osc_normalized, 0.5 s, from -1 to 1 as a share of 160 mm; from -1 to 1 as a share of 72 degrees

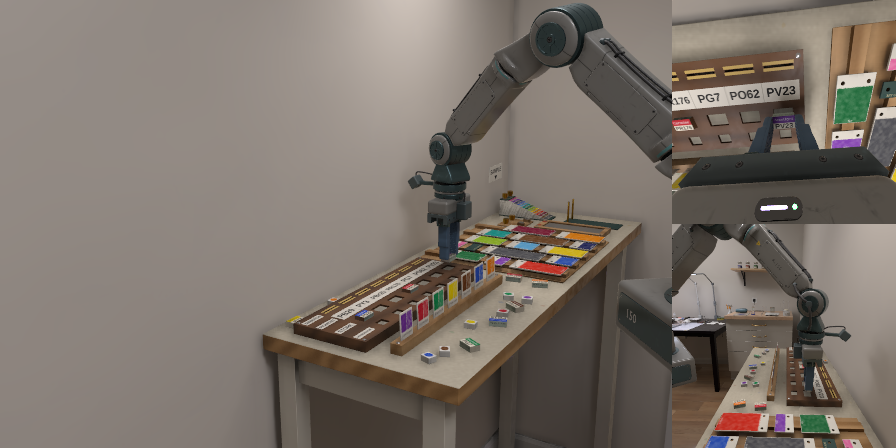R 396 -437 36, 0 1 -100, -65 -76 0, 31. Base. Camera 756 1027 491, -8 -96 -25, -100 9 -2

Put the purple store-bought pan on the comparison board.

[-0.002, -0.003, -0.056, 0.000, 0.000, 0.000, 0.53, 0.000, 0.000, 0.000]
